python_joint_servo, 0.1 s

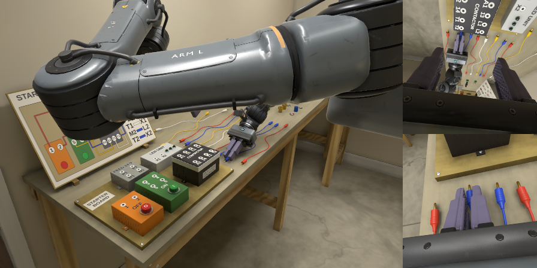R joints 55 54 -96 91 -21 30 -143, 434 -137 838, 3 87 -49, 100 -4 0, 10. L joints 75 41 -64 109 -81 7 67, 461 77 1079, 0 -50 -87, 100 0 0, 75. Torso joints 616. Base. Camera -19 642 1353, 54 -72 -43, -80 -60 0
right.servo_j([0.954, 0.949, -1.676, 1.594, -0.359, 0.530, -2.497])
right.gripper.move(0.010)
left.servo_j([1.309, 0.713, -1.117, 1.903, -1.420, 0.114, 1.165])
left.gripper.move(0.075)
torso.move(0.616)
base.move(0.000, 0.000, 0.000)

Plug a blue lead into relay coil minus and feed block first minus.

right.servo_j([0.978, 0.968, -1.675, 1.641, -0.389, 0.483, -2.476])
right.gripper.move(0.000)
